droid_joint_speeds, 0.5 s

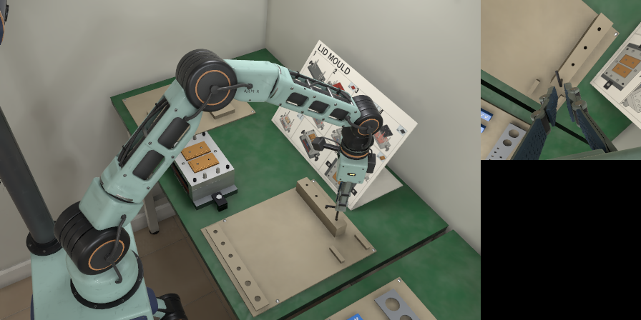R joints -21 43 -27 81 20 60 21, 609 43 123, 1 -1 -100, 50 87 0, 16. Torso joints 335. Base. Camera 115 -566 1059, 23 64 -73, 94 -33 1

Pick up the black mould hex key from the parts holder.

[-0.01, 0.05, 0.03, 0.11, 0.02, -0.21, -0.03, 0.88, 0.000, 0.000, 0.000, 0.000]
